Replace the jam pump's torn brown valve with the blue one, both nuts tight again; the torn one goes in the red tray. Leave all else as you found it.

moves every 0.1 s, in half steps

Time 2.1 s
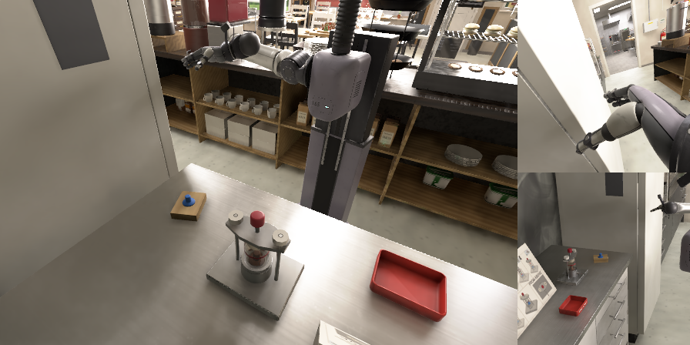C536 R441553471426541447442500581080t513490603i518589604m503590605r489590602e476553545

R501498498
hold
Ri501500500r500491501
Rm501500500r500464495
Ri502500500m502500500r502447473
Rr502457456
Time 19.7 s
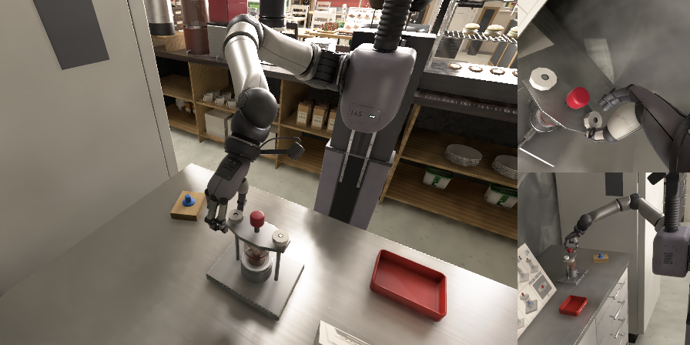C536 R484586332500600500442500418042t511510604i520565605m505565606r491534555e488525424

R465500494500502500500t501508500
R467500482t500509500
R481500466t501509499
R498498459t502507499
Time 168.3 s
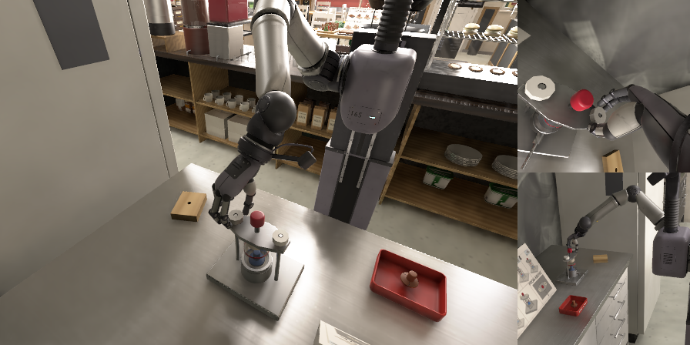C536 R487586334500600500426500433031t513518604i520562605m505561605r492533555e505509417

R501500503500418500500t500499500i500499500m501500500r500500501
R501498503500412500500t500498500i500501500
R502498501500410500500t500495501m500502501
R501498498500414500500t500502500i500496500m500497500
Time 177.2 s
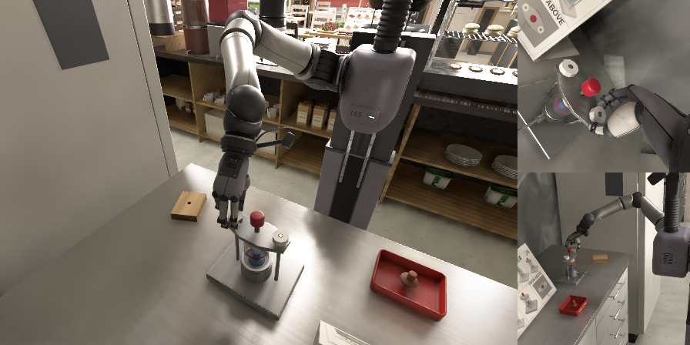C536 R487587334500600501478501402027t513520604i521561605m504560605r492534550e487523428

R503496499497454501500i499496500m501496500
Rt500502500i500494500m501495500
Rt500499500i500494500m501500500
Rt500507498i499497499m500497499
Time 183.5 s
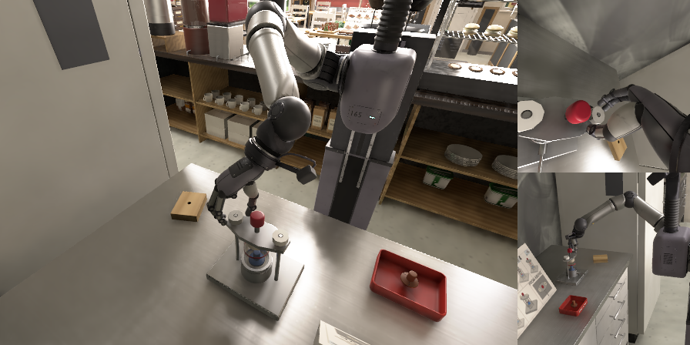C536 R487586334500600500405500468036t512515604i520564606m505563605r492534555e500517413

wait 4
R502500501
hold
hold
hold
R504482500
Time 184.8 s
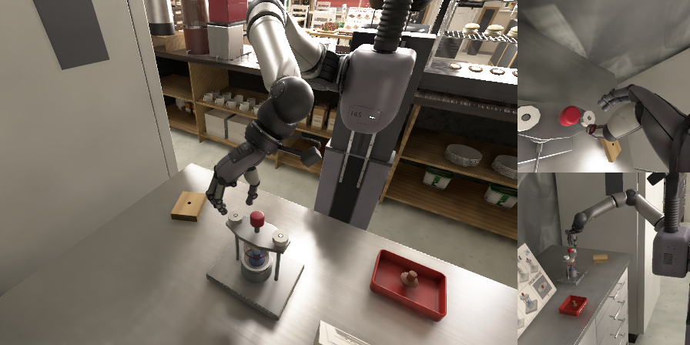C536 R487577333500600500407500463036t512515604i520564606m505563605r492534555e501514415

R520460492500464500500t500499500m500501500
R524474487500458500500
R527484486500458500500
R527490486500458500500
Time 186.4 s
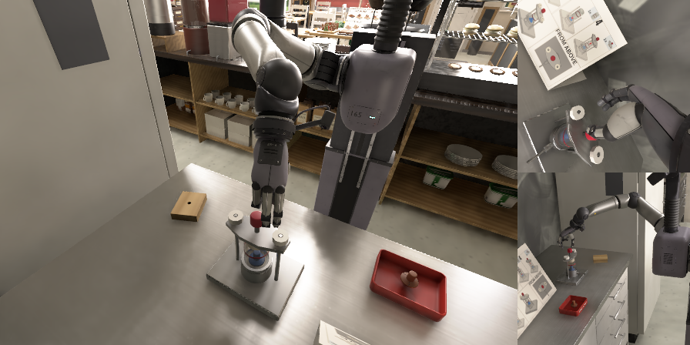C536 R503573324500600500484500401037t512514604i520564606m505564605r492534555e492521421

R527512486500464500500
R520508490498472499500
R514506494498480499500
R508504497500488500500
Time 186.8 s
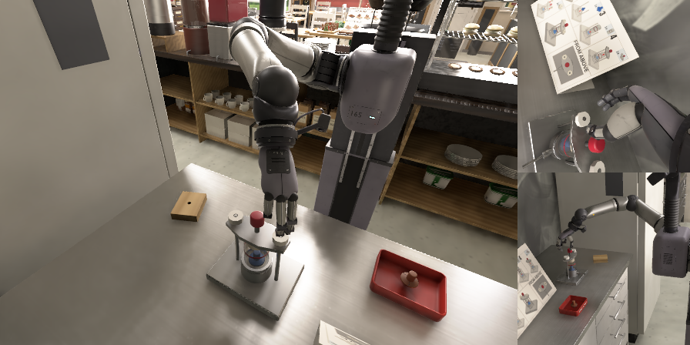C536 R507575322500600499504499400037t512514604i520564606m505564605r492534555e491525419

R504500500
hold
hold
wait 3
R503514499
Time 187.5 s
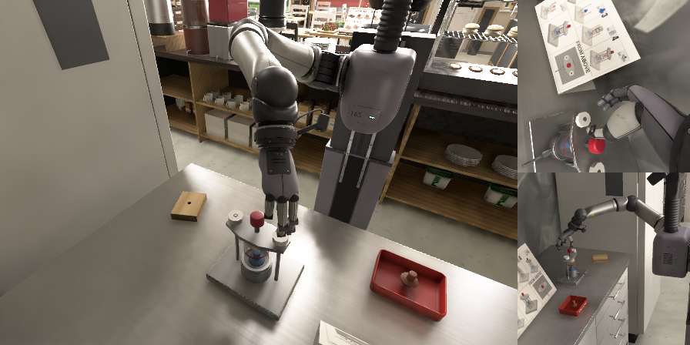C536 R507575322500600500505500400037t512514604i520564606m505564605r492534555e491526418

R503528499
R503542499
R503544499
R503542499
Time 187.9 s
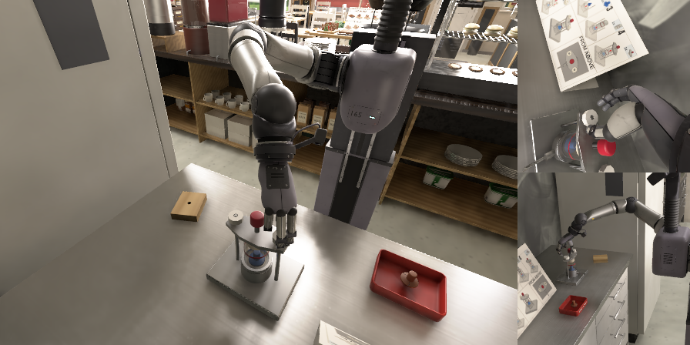C536 R507582322500600500505500400037t512514604i520564606m505564605r492534555e490528418

R502536501t500505500i500494500m500496500
R502522501m500495500
Rt500505500i500493499
Rt500505500i500493499m500495500
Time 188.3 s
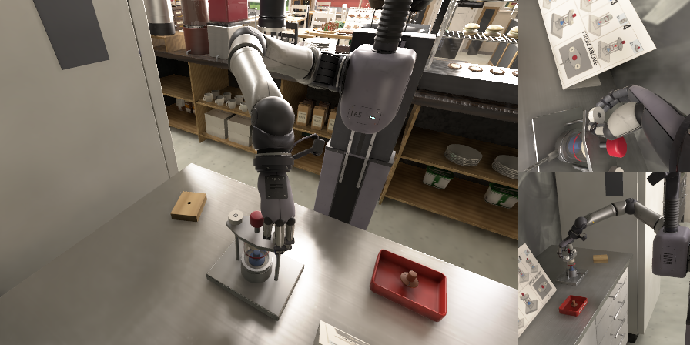C536 R507587322500600500505500400027t512519605i520557605m505560605r492534555e490530417

Ri500494500m500495500
Rt500499500i500501500m500495500
R504498502500506500500i500501500m500495500
R504498502500532500500t501507499i499495499m500498499
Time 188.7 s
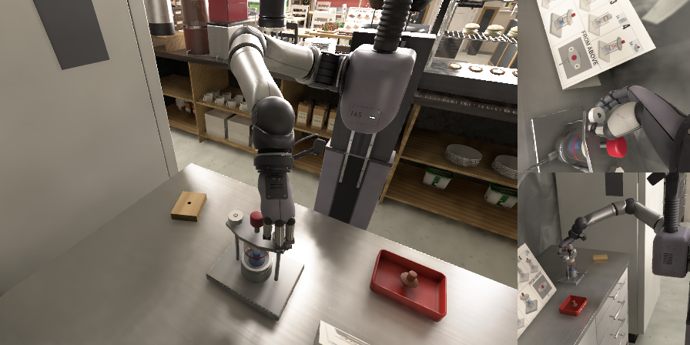C536 R507587322500600500503500400025t512519605i520557606m506556606r492534555e490530417

R504498502500562500500t502517496i499490498m499494497r500500498
R504498502500582500500t502521494i498488497m499491496
R502498501500590500500t503518495i498490497r500500497
R502496501499592502500t505518495i498489497
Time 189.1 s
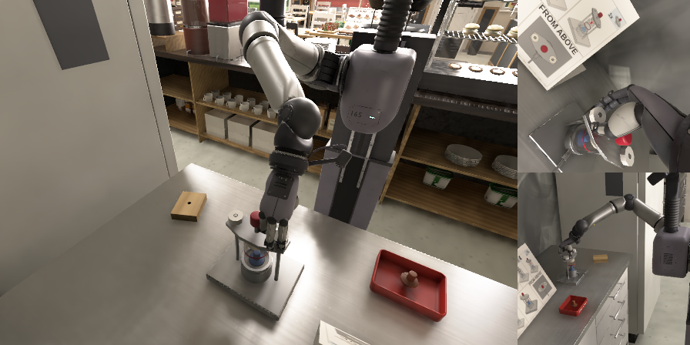C536 R507587322501600500456501410020t508522604i520555606m505555605r492534553e497522414

R503496499499588502500t507520493i498488496m500491496r500500498
R503496499499560502500t508523492i498487496m500490496r500500498
R502496501498530499500t509524491i497487495m500489495r500500498
R502496501498510499500r500500498
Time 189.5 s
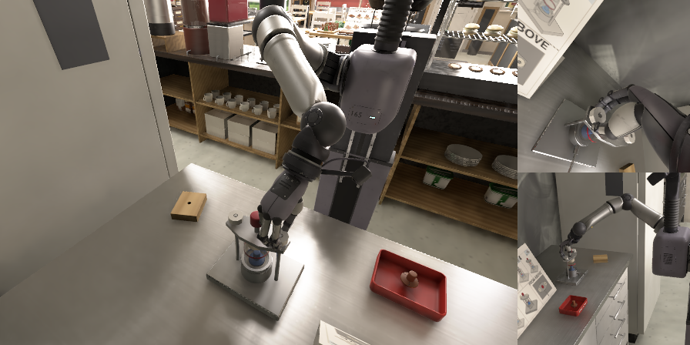C536 R507587322500600500429500430018t507523604i521554605m505555605r492534550e504519408

Rt511524492r500500498
hold
Rt512524492r500501498
hold
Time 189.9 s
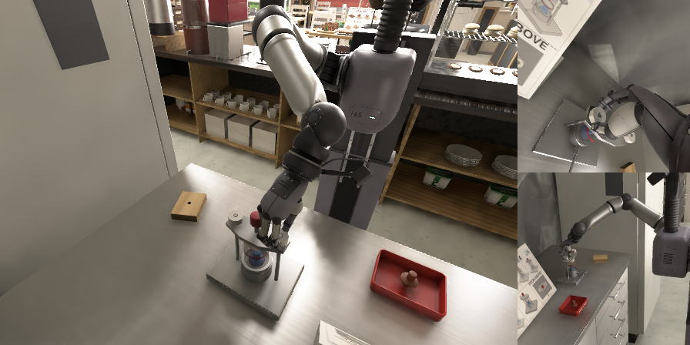C536 R507587322500600500428500430019t508523604i520554605m505554604r492535548e504519408

hold
Rt512525491m499490496r500501499
hold
hold
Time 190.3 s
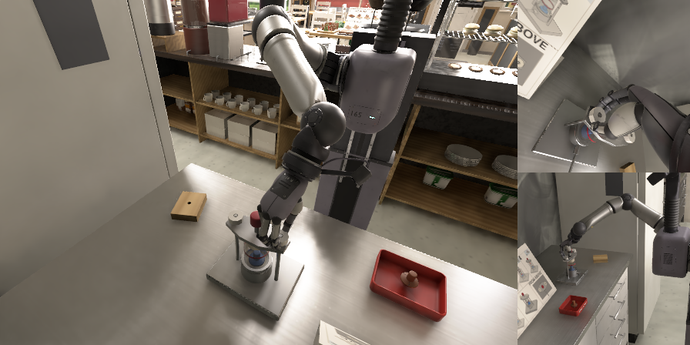C536 R507587322500600500428500430019t509523604i520554605m505554604r492536547e504519408

hold
Rt507513497i499493498m500495498
Rt499500500i500499500m501500500
Rt500499500i500501500m500502500
R504496500t500498500i500503500m500503500
Rt501497500i500504500m500504500
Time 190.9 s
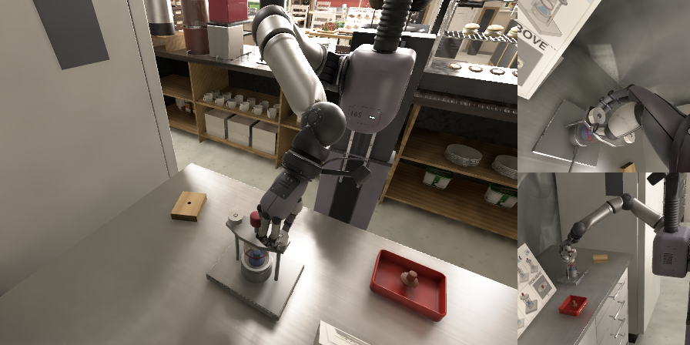C536 R507587322500600499428500431023t507520604i521556605m505557605r492536547e504519408

Rt502493500i500508500m500507500r500499502
Rt503494500m500505500r500499504
Rt503497500r500499505
Rt503500500i499501500m500501500r500499505
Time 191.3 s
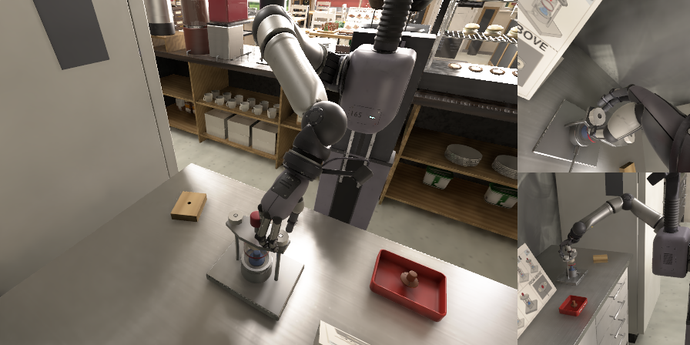C536 R507586321500600499428500431036t510514604i521563605m505562605r492535550e504519408

Rr500499504
Rr500499503
Rm500501500r500500502
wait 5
R501500503
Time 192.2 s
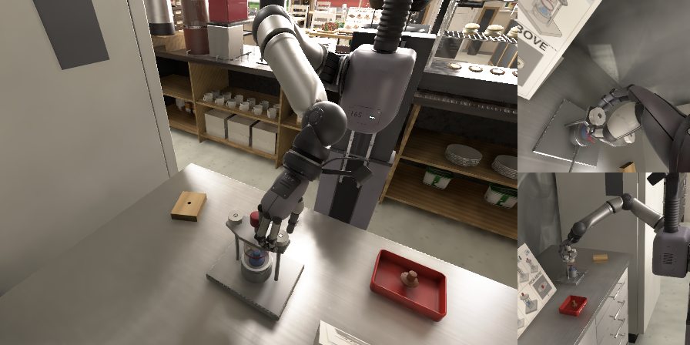C536 R507587322500600499428500431036t512515604i520563605m505564605r492534555e504519408

hold
hold
hold
R503498499500480500500t500503500i500498500m500497500
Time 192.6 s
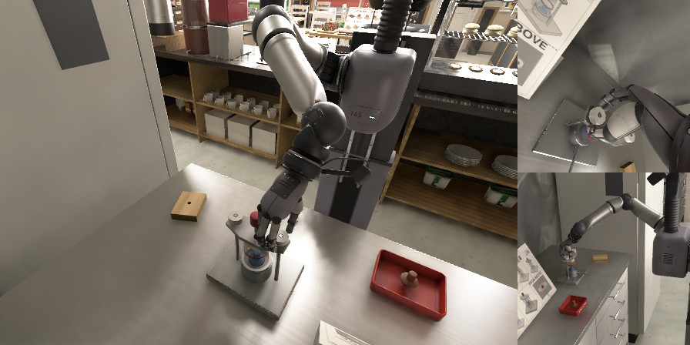C536 R507587322500600499428500430036t512515604i520563605m505564605r492534555e504519408

R503498499500458500500t501508499i500496499
R502498501500430500500t500502500i500498500
R501498503500410500500t501509498i500495499m500496499r500500499
R501498503500396500500t500498500i500501500m500500501r500500501
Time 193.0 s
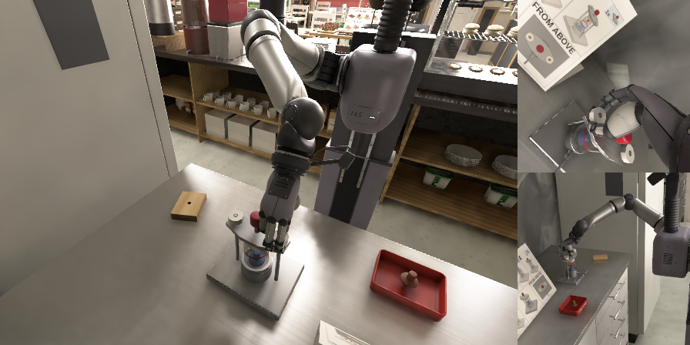C536 R507587322500600500465500406025t513521604i520559605m505559604r492534555e497521413

R502498501499398502500t500501501i500497501m500497501r500500501
R500498500497428501500t499496501i500497501m500496501
Ri500495500m500495500
Ri500493500m500494500
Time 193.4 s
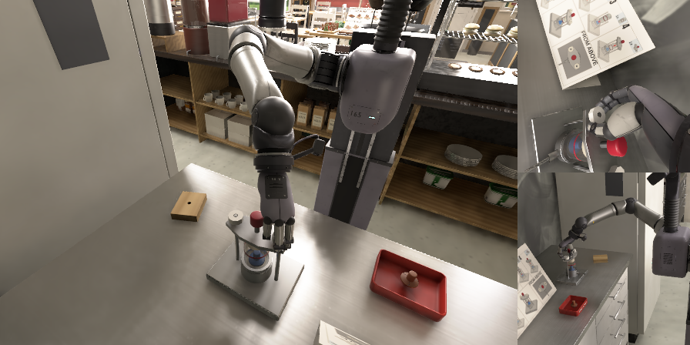C536 R507587322500600499504499400026t513518605i520556606m505556606r492534556e490529417

Ri500498500m500494500r500500499
R504498502t500507499i500496499m500497499
R503498504502504501500t501519496i499491497m500493496r500500498
R503498504502530501500t503528490i498486494m499488493r500500497
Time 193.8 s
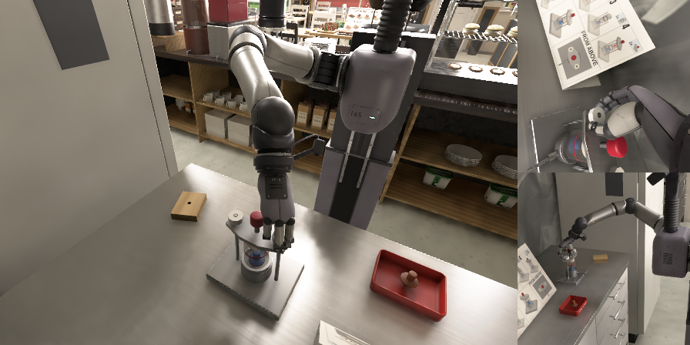C536 R507587322500600500503500400020t512521604i520555606m505554605r492534554e490529417

R504498502500562500500t503526491m499487494
R504498502500584500500t503520493i498488496m500489495r500500498
R502496501500590500500t506523492i498487496m500488494r500500498
R502496501500592500500t509526490i498486495m500485493r500500498
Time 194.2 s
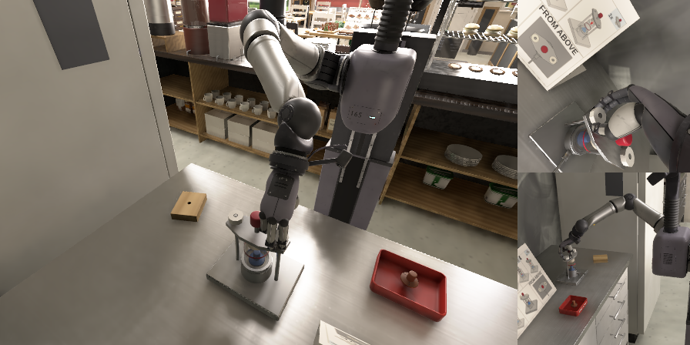C536 R507587322501600500456501410019t506522603i521553605m505555605r492534552e497521414

R501496503499588502500t511527490i497486495r500500498
R501496503499562502500t513527490r500500498
R501496503499532502500t514527489r500500498
Rt516528489m498484492r500501498
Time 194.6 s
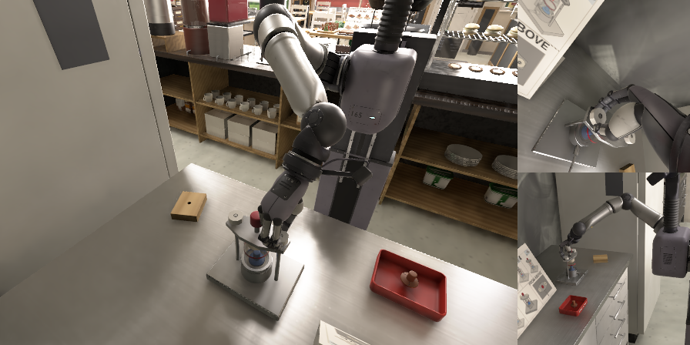C536 R507587321500600500429500430018t505523603i521552605m506555605r492534549e505518408

hold
hold
Rt509515497i498493498m499491497
Rt500501500i501500500m501500500r500499501
Rt500499500i500501500m501501500
